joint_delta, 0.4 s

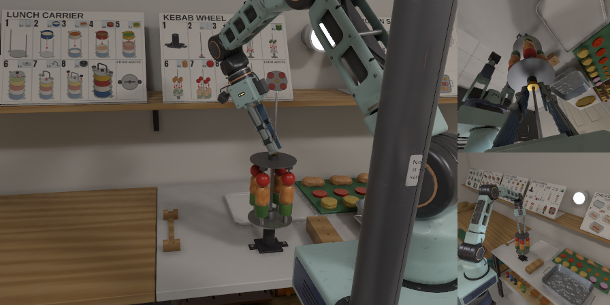R joints -27 37 -9 80 -13 87 142, 492 82 308, -26 -42 -87, 86 -52 0, 27. Torso joints 422. Base. Camera -401 375 603, 93 -18 -32, -19 -98 1

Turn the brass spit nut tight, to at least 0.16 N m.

R506513491479524518533474 B500500500
